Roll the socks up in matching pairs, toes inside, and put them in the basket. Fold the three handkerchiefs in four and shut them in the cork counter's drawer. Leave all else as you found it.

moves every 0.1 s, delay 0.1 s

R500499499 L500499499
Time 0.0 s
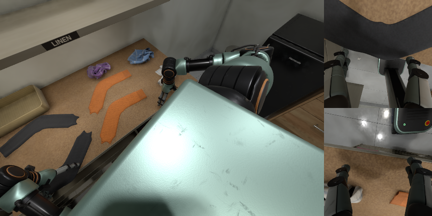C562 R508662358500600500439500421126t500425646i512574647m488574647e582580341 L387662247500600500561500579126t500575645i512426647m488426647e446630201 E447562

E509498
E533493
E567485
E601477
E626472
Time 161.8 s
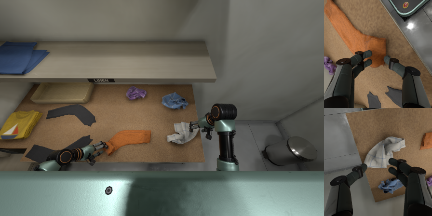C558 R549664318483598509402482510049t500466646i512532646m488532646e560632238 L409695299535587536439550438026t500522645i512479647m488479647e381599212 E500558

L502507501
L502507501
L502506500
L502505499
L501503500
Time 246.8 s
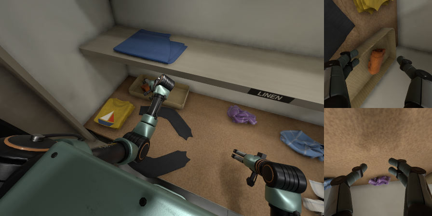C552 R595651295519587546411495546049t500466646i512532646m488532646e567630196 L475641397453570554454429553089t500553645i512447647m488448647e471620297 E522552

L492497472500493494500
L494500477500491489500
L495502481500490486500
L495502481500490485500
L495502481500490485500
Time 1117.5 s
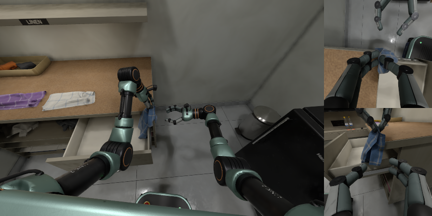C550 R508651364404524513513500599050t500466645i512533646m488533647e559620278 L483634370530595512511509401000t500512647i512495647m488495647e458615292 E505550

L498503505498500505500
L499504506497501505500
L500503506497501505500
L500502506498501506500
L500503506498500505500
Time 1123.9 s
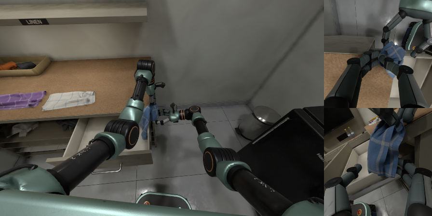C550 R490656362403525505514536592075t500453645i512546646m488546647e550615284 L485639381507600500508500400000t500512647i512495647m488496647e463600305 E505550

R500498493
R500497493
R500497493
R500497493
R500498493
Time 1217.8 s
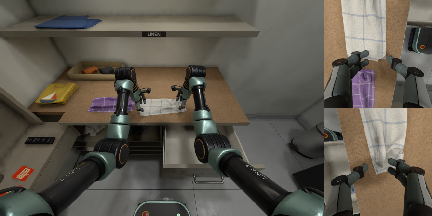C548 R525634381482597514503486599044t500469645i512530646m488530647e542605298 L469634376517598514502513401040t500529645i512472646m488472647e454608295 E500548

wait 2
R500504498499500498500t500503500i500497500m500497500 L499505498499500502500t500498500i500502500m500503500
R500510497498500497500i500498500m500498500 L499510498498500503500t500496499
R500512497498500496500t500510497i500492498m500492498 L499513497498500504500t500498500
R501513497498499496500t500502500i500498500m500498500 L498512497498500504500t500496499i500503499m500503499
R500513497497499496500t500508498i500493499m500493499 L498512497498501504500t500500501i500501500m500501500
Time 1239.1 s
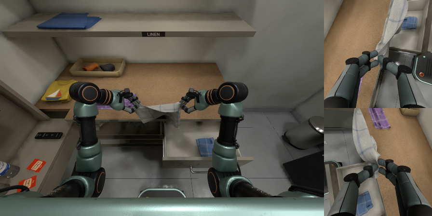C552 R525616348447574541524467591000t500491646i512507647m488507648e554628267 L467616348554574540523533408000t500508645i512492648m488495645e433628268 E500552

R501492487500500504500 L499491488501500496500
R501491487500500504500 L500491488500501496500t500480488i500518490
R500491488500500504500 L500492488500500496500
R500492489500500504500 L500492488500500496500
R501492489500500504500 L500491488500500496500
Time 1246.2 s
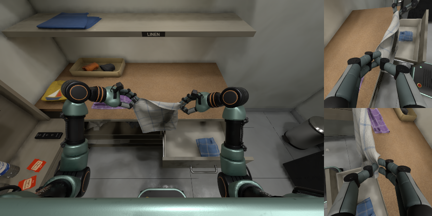C552 R525619349439568541527469591000t500491646i512507647m488507648e563629264 L467609349566564540529528408000t500500642i512499645m488497644e420626268 E500552

R500503509 L500503511
R500503510501500499500 L500503510
R500503510 L500503511
R500503509501501499500 L500504511501500501500
R500503509 L500504510
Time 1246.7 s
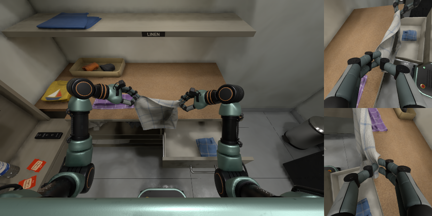C552 R525621355441569542527468591000t500491646i512507647m488507648e560628267 L467612357564564541529529409000t500500642i512499645m488497644e424625271 E500552

R500503509500500499500 L500503510501499501500
R500503509500500499500 L500503511
R500503509501501498500 L500503511
R500503510 L500504510
R500503510 L500504510
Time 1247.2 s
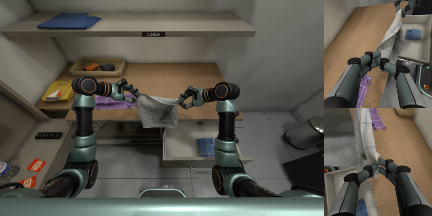C552 R525623360443570543527467590000t500491646i512507647m488507648e558627269 L467614362564565542530530409000t500500642i512499645m488497644e426624274 E500552

R500504510501500499500 L501503511501499501500
R501504509 L501503511
R501503509 L500504510
R500503509500501499500 L500504510
R499503509 L500503511501500501500
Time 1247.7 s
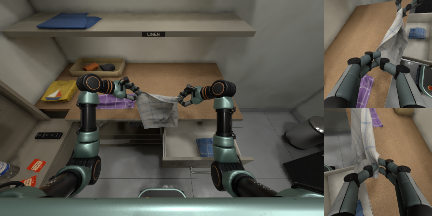C552 R525626366444570544527466590000t500491646i512507647m488507648e558626272 L467617368563565543530531410000t500500642i512499645m488497644e428623277 E500552

R499504508501501499500 L500504511501499501500
R501504508 L500505510501499501500
R501504508501501499500 L500505509
R501504508501501499500 L500505509501499501500
R500505508502501499500 L500506510502499501500
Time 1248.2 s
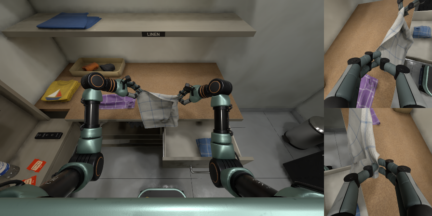C552 R525628371446571545528465589000t500491646i512507647m488507648e556625275 L467619374562565544531532410000t500500642i512499645m488497644e430622279 E500552

R500505508 L500506510
R500504507 L500506510501499500500
R500504507501501500500 L500506510501499501500
R500505507501501499500 L500505510501499501500
R500504508 L500505510501499501500
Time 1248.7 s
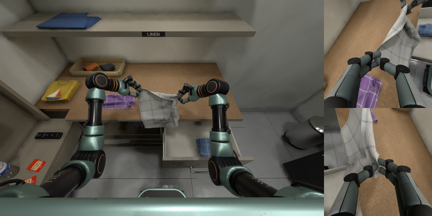C552 R525632376447571547528462588000t500491646i512507647m488507648e556624276 L467624381560565547532535412000t500500642i512499645m488497644e432621282 E500552

R500504508501501499500 L500505509
R500505508502501499500 L500506509501499501500
R500505507 L500506510
R500504507 L500505510502499501500
R500504508501501500500 L500505510
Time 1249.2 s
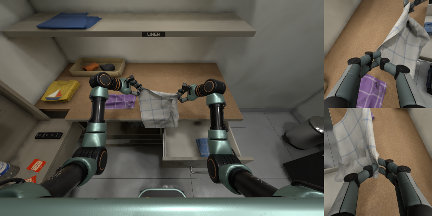C552 R525634380449571549529460587000t500491646i512507647m488507648e555623278 L467627386559565548532536412000t500500642i512499645m488497644e433620284 E500552

R500504507 L500505509501499500500
R500502504 L501502505
R500500501501500500500 L501500501
hold
hold
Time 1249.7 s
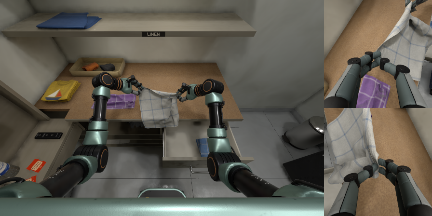C552 R525636383449570550529459587000t500491646i512507647m488507648e555623279 L467629389558564550533537413000t500500642i512499645m488497644e434619285 E500552

hold
hold
R501502500500500499500 L500503502501499502500
R501504501500500498500 L500506506
R501505502499500498500 L500508507501500503500
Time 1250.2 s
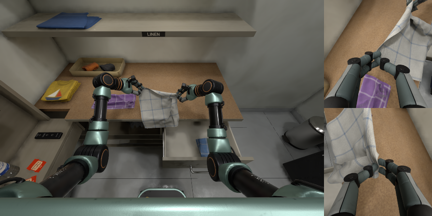C552 R525637383450571550529459587000t500491646i512507647m488507648e555622279 L467630390557565551533538414000t500500642i512499645m488497644e435618286 E500552

R501506502499500498500 L499508507501500503500
R502506502500500498500 L499508507501499503500
R502506501500500498500 L499508507501499503500
R502506501500499498500 L500508507501499503500
R501506501499499498500 L500508507501499503500
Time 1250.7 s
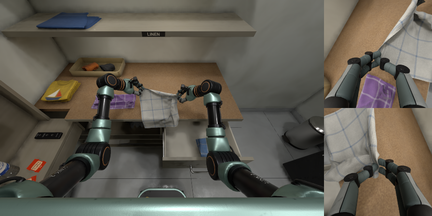C552 R526640385452573549527459587000t500491646i512507647m488507648e554622280 L467635394553567552532541414000t500500642i512499645m488497644e436617287 E500552

R502506502499500498500 L500507507501499503500
R502505502500500498500 L500508507501499503500
R502506501500500497500 L500508506501499503500
R501506501 L500508506501499503500
R501505502499500498500 L499508507501500503500
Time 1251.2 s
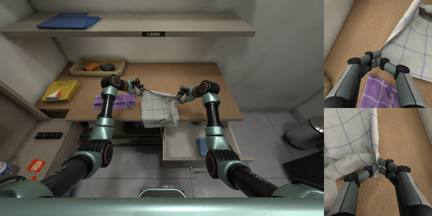C552 R527644386455575548525459588000t500491646i512507647m488507648e554621281 L467639398549569554531544416000t500500642i512499645m488498644e438616289 E500552

R502506502499499498500 L499507507501500503500
R502506502500499498500 L500507506501499503500
R502506502500500498500 L500508505502499503500
R502506503499500498500 L499507505502499503500
R502506503 L499507505502499504500
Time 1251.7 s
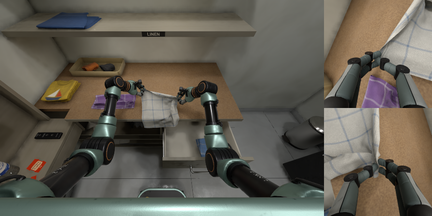C552 R527648388457577547523459588000t500491646i512507647m488507648e553620282 L467644402545570555529547417000t500500642i512499645m488498644e440614291 E500552

R502506503500500498500 L499507506502499504500
R502507503500500498500 L499507505502499503500
R502507503499499498500 L498506505501498503500
R503506503 L498506505501498504500
R503506503499500498500 L498507505502499504500
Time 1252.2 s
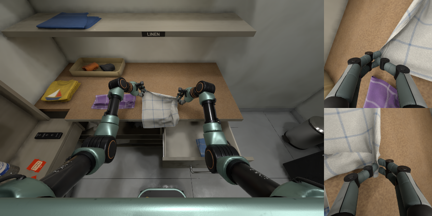C552 R527652390459579545521460589000t500491646i512507647m488507648e553619284 L467649406540571558528550418000t500501643i512499645m488498644e442613292 E500552

R503507503 L498507505502499504500
R503506503500500498500 L497507505502499504500
R504506502500499498500 L497506506502499504500
R503506502499499498500 L498506505502499503500
R503505502499500498500 L497505504502499503500
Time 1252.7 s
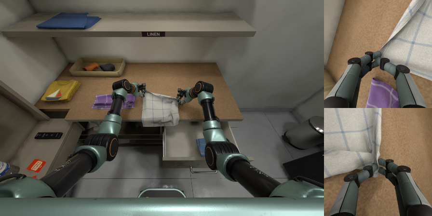C552 R528656392460581544519460590000t500491646i512507647m488507648e553617287 L468654409535572560526554420000t500501643i512499645m488498644e444612294 E500552

R503504502 L497506503501499503500
R504504501500500498500 L497506502501499503500
R504505501 L497505503502499503500
R503505502499500498500 L497505502502499503500
R503504502 L496505503502499503500
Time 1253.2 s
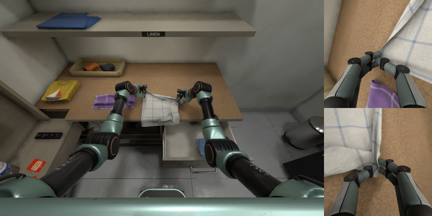C552 R528659394462582543518461590000t500491646i512507647m488507648e552615289 L468657410532572562524557421000t500501643i512499645m488498644e445611294 E500552

R504503501500500498500 L496505503501499503500
R504503500 L496502502
L496499500501499502500
hold
hold
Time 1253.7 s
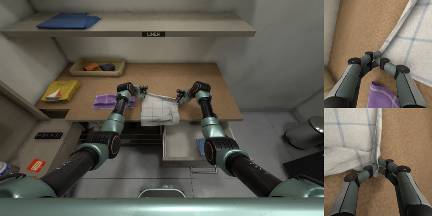C552 R528660395463583543517461590000t500491646i512507647m488507648e552614290 L468659411530572563523558422000t500501643i512499645m488498644e446610295 E500552

hold
hold
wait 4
R503499498t500526485i500480489m500478488
R503498498t500515491i500490494m500489493
R502498498t500493498i500510499m500510498
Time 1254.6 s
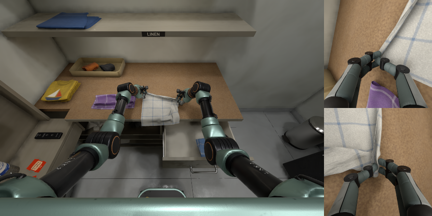C552 R528660395463583543517461590000t500491646i512507647m488507648e552614290 L468659411530572563523558422000t500501643i512499645m488498644e446610295 E500552

R502498498t500478500i500523500m500518499
Rt500474501i500526500m500526500
R500498498i500519500
R499498498t500491500i500508500m500511500
R498498498t500495500i500502500
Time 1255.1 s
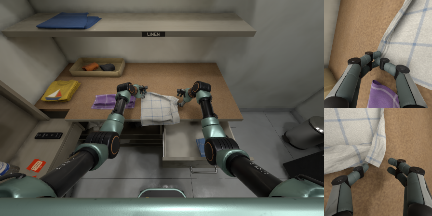C552 R529660395464583543517461590048t500468646i512533647m488533647e552614290 L467659412529572563523559422000t500500642i512499645m488498644e445610295 E500552

Rt500496500
R499498499
R501495499t500497500
R502492499
R504490499t500499500
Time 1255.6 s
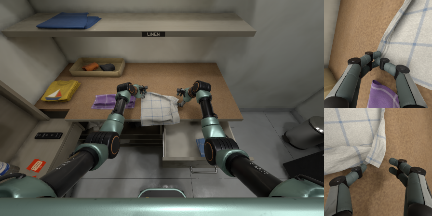C552 R529658395464583543517461590052t500464645i512533647m488533647e552614290 L467659411529572563523559422000t500500642i512499645m488498644e445610295 E500552

R504490499t500501500
R504490499t500502500
R503490499 L500499499
R503490499
R504490499
